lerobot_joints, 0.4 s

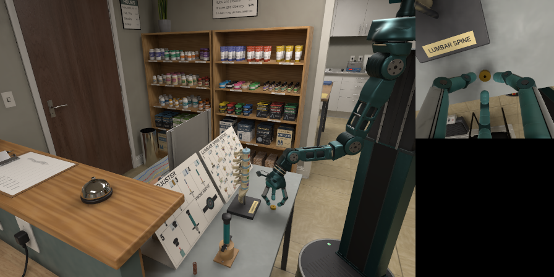R joints 22 8 78 14 -48 157, 467 -135 46, 0 -1 -100, -100 9 0, 38, tips 0 -27 153, 24 14 152, -23 14 152. Torso joints 787. Base. Camera 1144 652 780, -37 -85 -37, -91 40 -3
{"j1.pos": 21.9, "j2.pos": 8.0, "j3.pos": 78.4, "j4.pos": 14.1, "j5.pos": -48.3, "j6.pos": 157.2, "grip.pos": 26, "thumb_x.pos": 0.0, "thumb_y.pos": -27.2, "thumb_z.pos": 152.8, "index_x.pos": 23.7, "index_y.pos": 13.7, "index_z.pos": 152.2, "middle_x.pos": -23.4, "middle_y.pos": 13.5, "middle_z.pos": 152.5, "t1.pos": 787.4, "forward.pos": 0.0, "left.pos": 0.0, "turn_left.pos": 0.0}

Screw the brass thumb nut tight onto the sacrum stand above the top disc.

{"j1.pos": 21.9, "j2.pos": 9.3, "j3.pos": 70.7, "j4.pos": 15.8, "j5.pos": -42.2, "j6.pos": 154.9, "grip.pos": 26, "thumb_x.pos": 0.0, "thumb_y.pos": -26.9, "thumb_z.pos": 153.0, "index_x.pos": 24.3, "index_y.pos": 13.4, "index_z.pos": 152.3, "middle_x.pos": -23.5, "middle_y.pos": 13.6, "middle_z.pos": 153.0, "t1.pos": 787.4, "forward.pos": 0.3, "left.pos": 0.0, "turn_left.pos": 0.0}
